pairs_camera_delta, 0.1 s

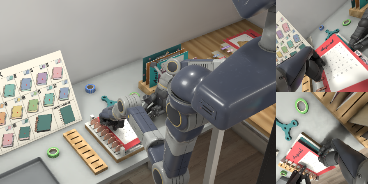R 16 89 1801, -74 64 -20, 29 57 77, 2, tips 15 39 124, 24 56 125, 6 55 125, -10 43 56, -22 41 51. L -91 141 1745, -3 78 63, 59 52 -62, 0, tips 21 -44 80, 17 -47 124, 6 -44 75, -10 -40 66, -22 -38 60. Base. Camera 2049, 3 -78 -62

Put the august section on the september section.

R: position x=+10 y=-34 z=-17 rotation rx=+3.9 ry=-4.3 rz=-7.7 grip=+1 thumb thumb_x=+0 thumb_y=-1 thumb_z=+0 index index_x=-1 index_y=+0 index_z=+0 middle middle_x=+0 middle_y=+0 middle_z=+0 ring ring_x=+0 ring_y=-2 ring_z=+3 little little_x=+0 little_y=-1 little_z=+3 | L: position x=+0 y=+6 z=+3 rotation rx=-0.4 ry=+0.1 rz=-0.2 thumb thumb_x=+0 thumb_y=+0 thumb_z=+0 index index_x=+0 index_y=+0 index_z=+0 middle middle_x=+0 middle_y=+0 middle_z=+0 ring ring_x=+0 ring_y=+0 ring_z=+0 little little_x=+0 little_y=-1 little_z=+0 | base forward=+0 left=+0 turn_left=+0.0
